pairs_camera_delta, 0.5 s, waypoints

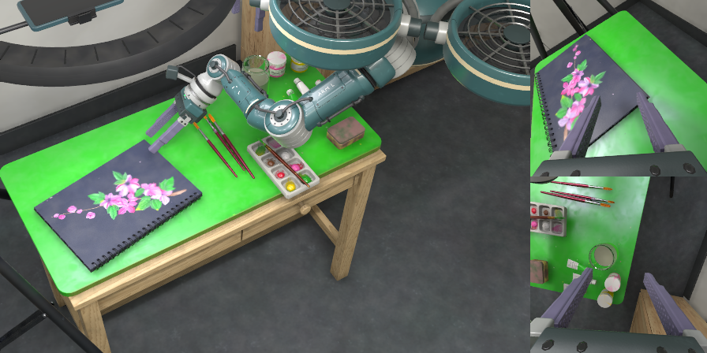R -42 -373 1743, -7 73 68, -60 -58 55, 80. L -253 -83 1685, -71 64 28, -22 -59 78, 55. Camera 1917, 5 -62 -78

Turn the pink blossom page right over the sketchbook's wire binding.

R: position x=+0 y=+0 z=+0 rotation rx=-0.1 ry=+0.0 rz=+0.0 | L: position x=-49 y=-2 z=+3 rotation rx=-2.6 ry=-7.5 rz=-6.9
